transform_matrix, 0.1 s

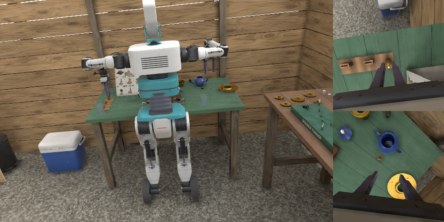R 540 -430 898, 0 0 -100, 50 -86 0, 76. L 481 492 803, 0 0 -100, 100 0 0, 24. Base. Camera -1606 -114 1619, 89 4 -45, 0 -100 -10
right matrix: 0.865 0.502 0.000 0.540 0.502 -0.865 -0.005 -0.430 -0.002 0.004 -1.000 0.898; gripper: 0.076
left matrix: -0.002 1.000 -0.001 0.481 1.000 0.002 -0.001 0.492 -0.001 -0.001 -1.000 0.803; gripper: 0.024
base: 0.000 0.000 0.000

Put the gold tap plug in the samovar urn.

left matrix: -0.002 1.000 0.001 0.481 1.000 0.002 0.000 0.492 0.000 0.001 -1.000 0.791
